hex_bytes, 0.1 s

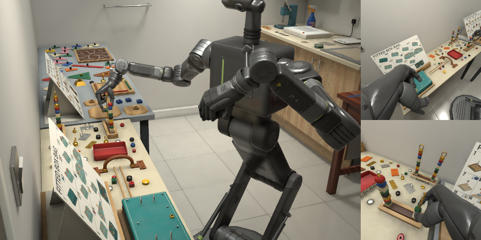R -352 730 1773, 14 92 -38, -94 0 -34, 8, tips 16 29 124, 16 59 125, 6 45 64, -10 42 56, -22 41 51. L 104 450 1042, 0 92 39, 100 -2 6, 29, tips 15 -16 124, 15 -78 125, 6 -44 74, -10 -41 66, -22 -39 59. Base. Camera 826, 0 41 91, 100 -1 0

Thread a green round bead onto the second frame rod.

7D27FE879800800800FFF800800800800800800800800800800800800800800800800800800800800800B14800800800800800800800800800800800800800800800800800800
